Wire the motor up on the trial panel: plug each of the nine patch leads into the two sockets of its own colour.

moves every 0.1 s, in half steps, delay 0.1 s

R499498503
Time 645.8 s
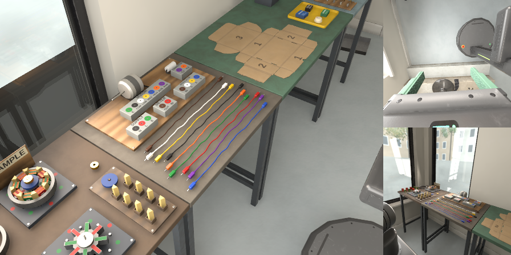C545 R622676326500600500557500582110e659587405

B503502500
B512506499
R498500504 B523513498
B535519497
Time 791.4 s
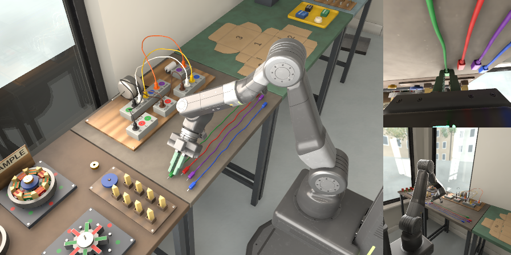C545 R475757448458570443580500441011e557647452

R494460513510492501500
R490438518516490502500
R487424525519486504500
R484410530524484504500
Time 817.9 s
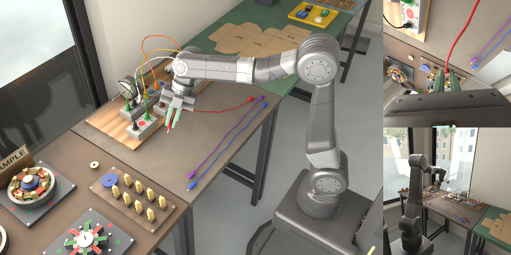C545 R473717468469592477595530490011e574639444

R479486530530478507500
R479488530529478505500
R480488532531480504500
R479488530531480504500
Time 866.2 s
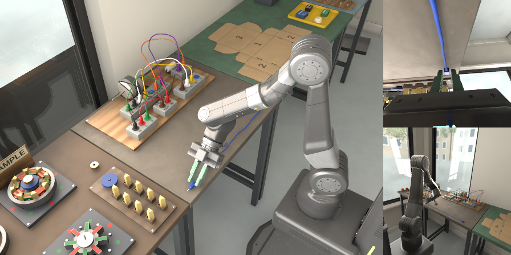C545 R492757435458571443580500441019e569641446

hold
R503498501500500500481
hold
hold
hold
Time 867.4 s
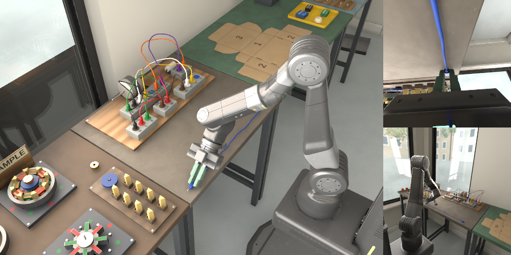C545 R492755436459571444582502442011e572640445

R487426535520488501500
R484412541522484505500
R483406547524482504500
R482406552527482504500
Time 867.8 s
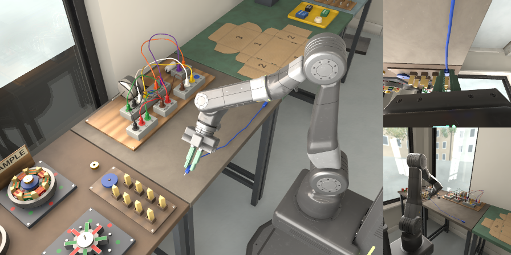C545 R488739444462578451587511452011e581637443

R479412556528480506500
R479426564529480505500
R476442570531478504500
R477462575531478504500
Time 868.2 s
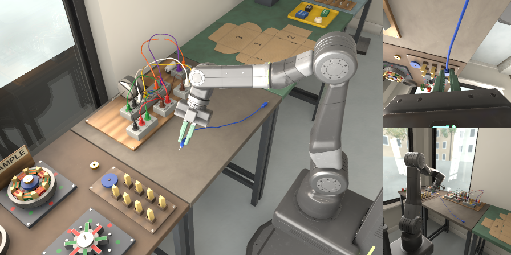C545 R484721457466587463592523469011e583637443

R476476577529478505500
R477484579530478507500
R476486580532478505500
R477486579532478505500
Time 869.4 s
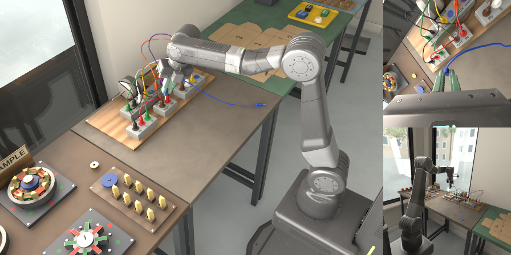C545 R469711508464593509588531536011e566643453

R480488575532480505500
R480486575532480505500
R481488574532478505500
R481488574530478507500
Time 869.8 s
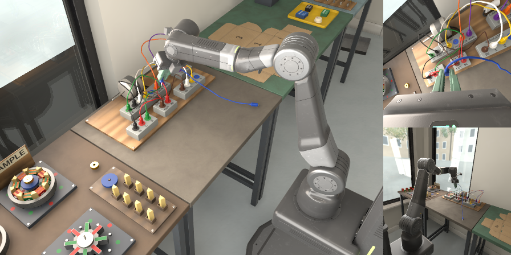C545 R464708524458587524579523556011e563645457

R480494572530478507500
R480518568532480505500
R479544559529480505500
R480566539524484504500
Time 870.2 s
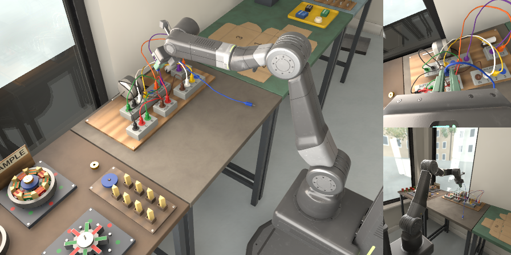C545 R459710539450579536568511572011e558648462

R484580523517488504500
R483586511514490503500
R485586510511492502500
R482574512508494502500
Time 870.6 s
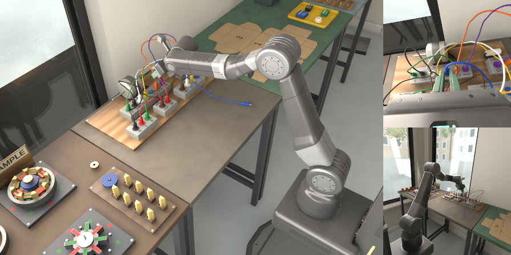C545 R455728545445573540561503579011e552652466

R478560514506496501500
R478540514
R483520514503500501500
R491506508
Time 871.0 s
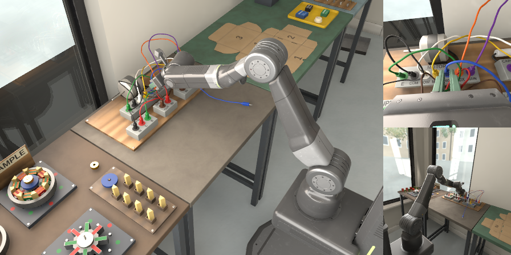C545 R450739548443571541559500581011e546658470

hold
hold
hold
hold
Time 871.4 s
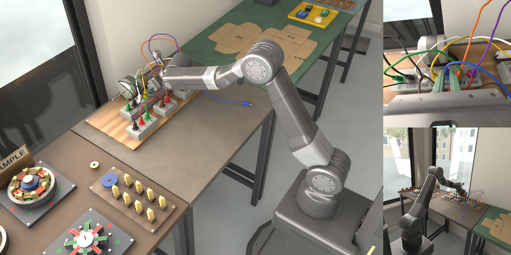C545 R449740549443571542559500581011e545658470

R502500499
R502510499
R502518499498498501500
R502514499
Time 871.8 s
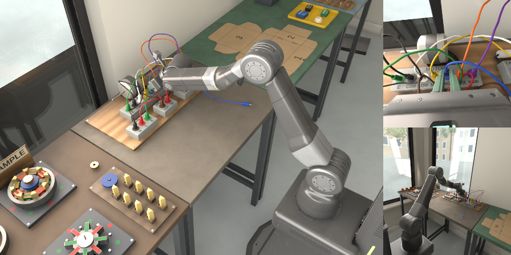C545 R449742549443571542559500581011e545659470

R501506497500500500500
hold
hold
hold
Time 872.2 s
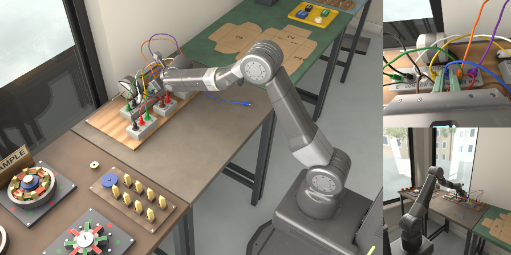C545 R449742549443570542559500581011e545659470

R500516500
R502528499
R502532499
R502534499
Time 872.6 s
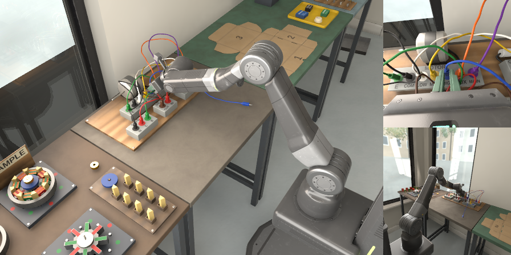C545 R449743549442569542559500581011e544659471

R500534500
hold
R502514499
R502504499
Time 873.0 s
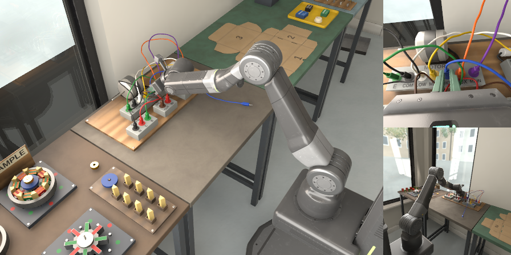C545 R449745549442569542559500581011e544660471

R502498499
R502496499
R502494499
hold
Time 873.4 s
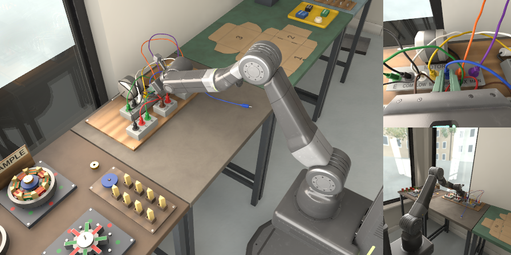C545 R449744549443571541559500581011e544659471

hold
R502498499
R502502499501500502510
R502502499501500502508
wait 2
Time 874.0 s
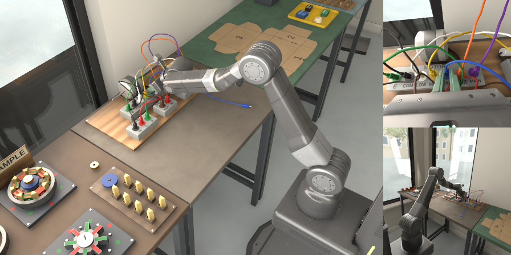C545 R449745549443571542559500581020e544659471

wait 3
R502500499500500500500
hold
hold
R502498499
R508490495
R517478486
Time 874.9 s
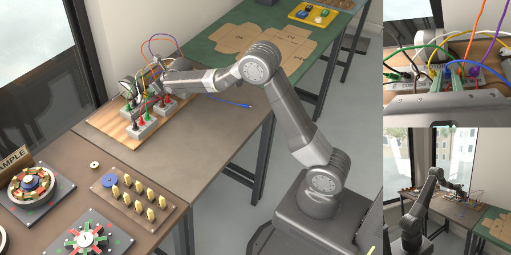C545 R449745548443571541559500581019e544659471

R531458478500500500500
R539436472498500497500
R544420469496498493500
R541410468495498489500
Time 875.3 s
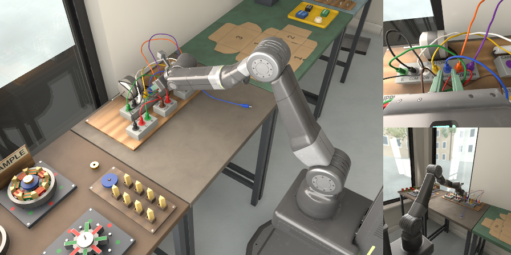C545 R456735544444572541559500581019e554651465

R548408471492496484500
R562414474488496477500
R578436481485494474500
R588468488485492469500
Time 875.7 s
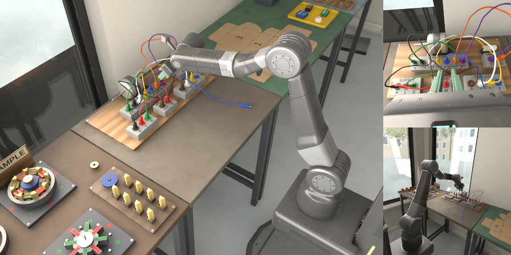C545 R467716538453582534556498583019e564645460

R593494497483492466500
R594506501482494464500
R595510503482494464500
R595512503482494464500
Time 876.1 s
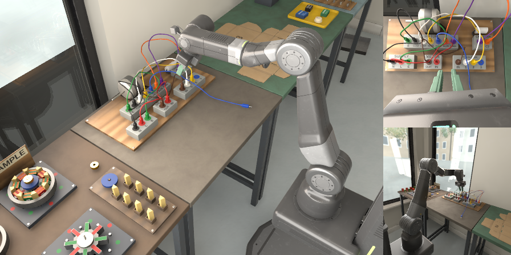C545 R487715537473594521551495586019e568644461

R595512503483494466500
R595514503483492466500
R597514502482492464500
R597512502482494464500
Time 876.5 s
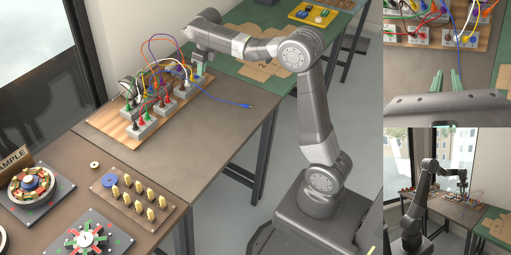C545 R506718537496600508544495589019e569645465

R594514501483494466500
R592518502484492465500
R583530503483492463500
R570548502482494464500
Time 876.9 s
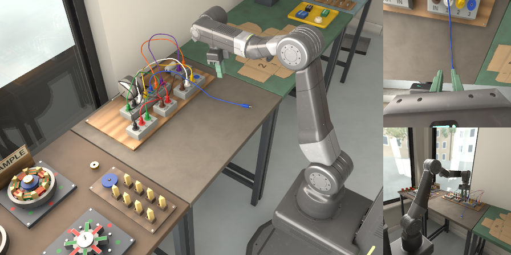C545 R526721538521598496538496592019e568646469

R553566501483494466500
R536582500485494469500
R519586500487494473500
R509580499489494479500
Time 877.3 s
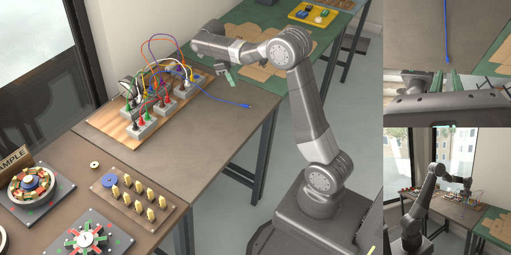C545 R536736538544589486534499594019e560653478

R503562498492496484500
R501544497495498489500
R501524497498498494500
R502510499
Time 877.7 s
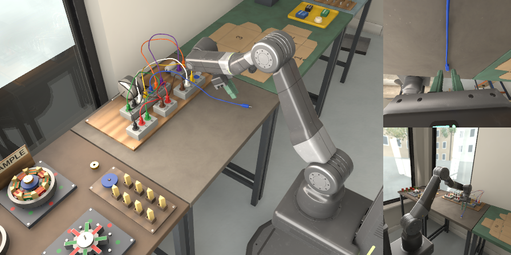C545 R536749538554582482531501595019e553659483

R502500499500500500500
hold
hold
R515506493497500492500
R528514489495500482500
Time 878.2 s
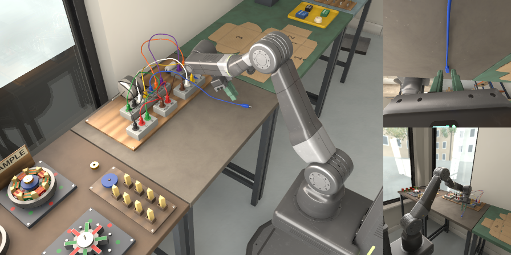C545 R536749538555582482531500595019e553659483

R539522487495498477500
R541526486493498478500
R535528487496500486500
R525526491
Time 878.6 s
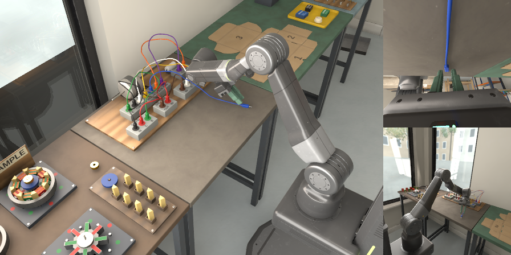C545 R544754536567571479530500595019e550663486

R515514493
R505504497
hold
R500498500500500500481
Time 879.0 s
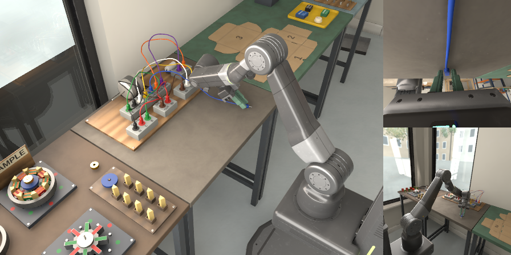C545 R547757535567571479530500595019e551663486

hold
hold
R501500497
hold
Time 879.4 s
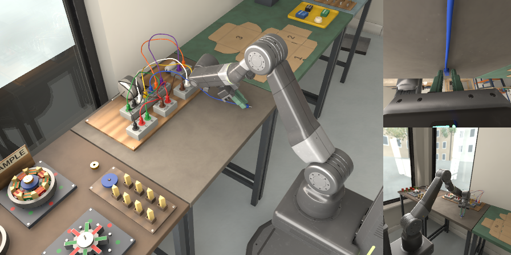C545 R547757535567571479530500595011e550663486

hold
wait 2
R498480501500500504500
R493460504504502509500
R489436509509502513500
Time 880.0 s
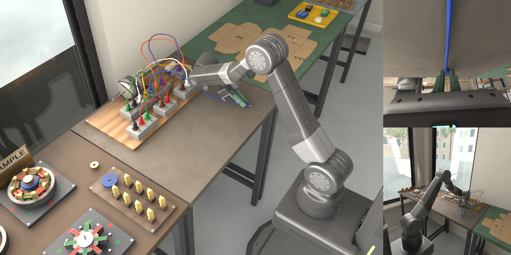C545 R546753535565573479531500595011e552661484

R484420513511504517500
R481404515510504520500
R478398517510504522500
R473400520513504527500
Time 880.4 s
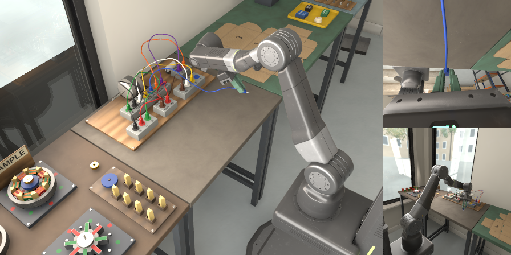C545 R542734539553583483534497594011e560653478

R469408522515506531500
R466426524516506532500
R464446528516506532500
R464464528518506531500
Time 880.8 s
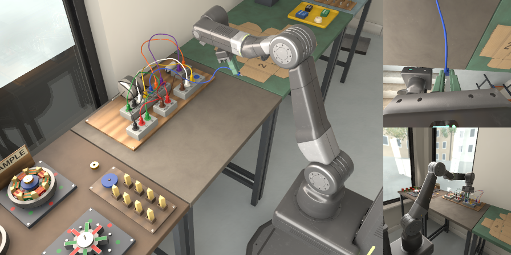C545 R534718544532594492539495592011e567648474

R464476528519506533500
R462482527517506534500
R462482527517506534500
R464482528517506534500
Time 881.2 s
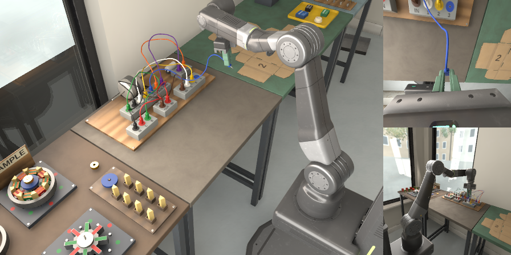C545 R526714551508600504544493589011e571646471

R464482528518506536500
R462484527518506536500
R464484526517506534500
R465484527517506534500
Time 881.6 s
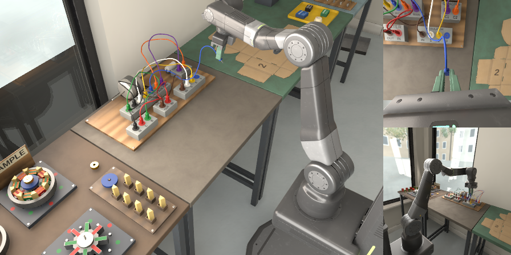C545 R518711557483597516550494586011e575644469

R465486527517506534500
R464486526517506534500
R466490524517506534500
R464514526517506534500
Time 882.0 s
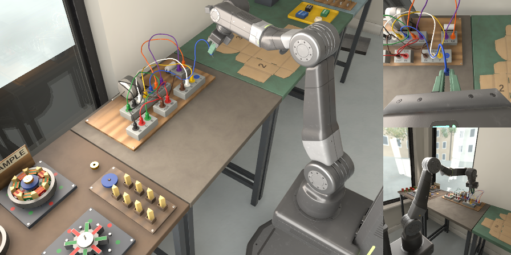C545 R510708563461587529555497583011e579642466

R464540526518506531500
R471566521514504525500
R479582516509504518500
R486588511506502513500
